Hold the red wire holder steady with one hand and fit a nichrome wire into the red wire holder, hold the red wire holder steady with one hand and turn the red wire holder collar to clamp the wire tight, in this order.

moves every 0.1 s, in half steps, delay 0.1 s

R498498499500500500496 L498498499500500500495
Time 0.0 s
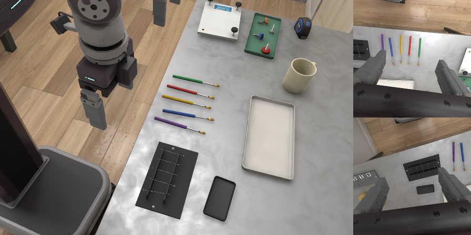C554 R481621343499600500538500593094e435511341 L507626425501600500538499592094e472508425

R503508497 L499510497
R511524494500498500490 L504530495500498500488
R526546492500496500500 L512556492500496500500
R541568488501496498490 L520582489500494500489
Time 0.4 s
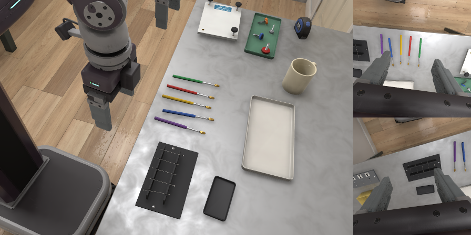C554 R484626342499600500536501593080e439516341 L508632424500600500537500593078e477513425

R548580486501496498500 L523596488501494498500
R549584485501494498489 L523600488501494498488
R547584484499494497500 L521600488499494497500
R544582485499494497490 L521598488499494497492
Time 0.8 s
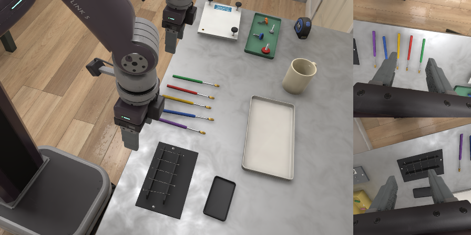C554 R495644339498600500533500595059e451532339 L514654422500600500533500595055e489532423

R546584486499494497500 L518592489
R549582485500494496494 L518578490501496498497
R543576487 L515558491501496498500
R536564488499496497497 L508538493
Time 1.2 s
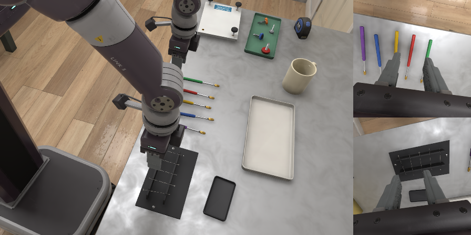C554 R505663336499600500529500596043e459553338 L519672420499600501529500596044e495549421

R526548490499496497500 L502520496499498497500
R517532492
R508516497
hold
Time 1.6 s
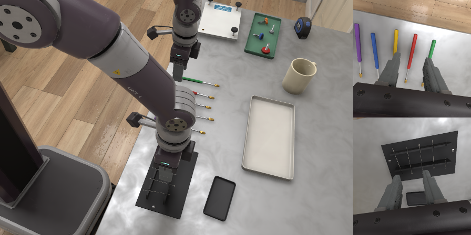C554 R510671335499600500527501596040e461563337 L519675420500600500529500596044e495552421

R498498499501498498500 L498498499
hold
hold
R498498499
hold
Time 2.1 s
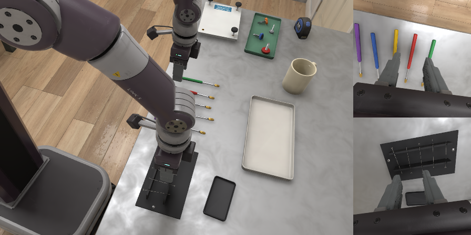C554 R510671335500600500527500596040e461563337 L519675420500600500529500596044e495552421

hold
R496496498 L496496498
hold
L496496498
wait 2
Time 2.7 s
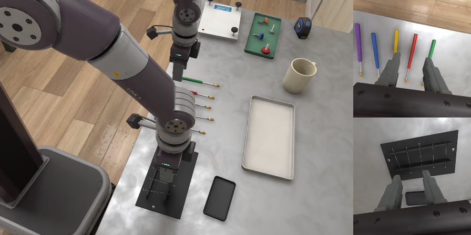C554 R510671335500600500527500596040e461563337 L519675419500600500529500596044e495552421

R504516495500502500490 L490516502500500500492
R513534491500502500475 L484534506500500500480
R519552487501502498500 L481550507
R522560486501502498500 L479558508500500500500
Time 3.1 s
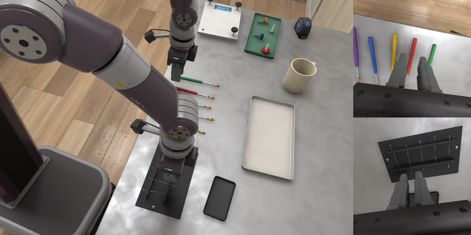C554 R513677333500600500528500596015e462572336 L517682421500600500529500596024e496558421

R514558489 L482554505
R504546495499502497500 L491540500500500500500
R499532497 L496528500
R496520498 L496518500
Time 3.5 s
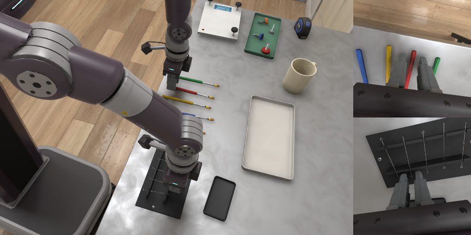C554 R515688332500600500529500596015e460587335 L515692421499600500529500596024e496567422

L496508498
R498502499
R498498499 L498498499
hold
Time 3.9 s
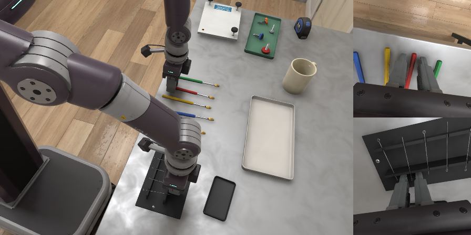C554 R515690332500600500529500596015e460589335 L515693421500600500529500596024e496569422

R498496499500500500485 L497498501500500500476
hold
R496498500
hold
